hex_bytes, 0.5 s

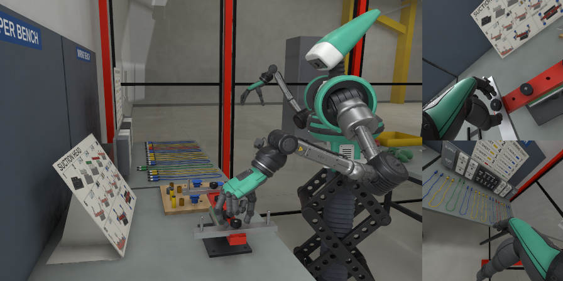R 240 159 1815, 0 100 0, -98 0 18, 96, tips 15 -12 123, 21 106 124, 4 106 125, -13 107 122, -28 104 102. L 64 347 719, 0 100 0, 98 0 22, 40, tips 15 -19 124, 24 -75 125, 6 -74 125, -10 -40 66, -21 -39 59. Base. Camera 463, 0 20 98, 100 -1 0

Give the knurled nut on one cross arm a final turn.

800800800800800800000800800800800800800800800800800800800800800800802802828800800800C6A80077680080188C80080088F7FF800800800800800800800800800
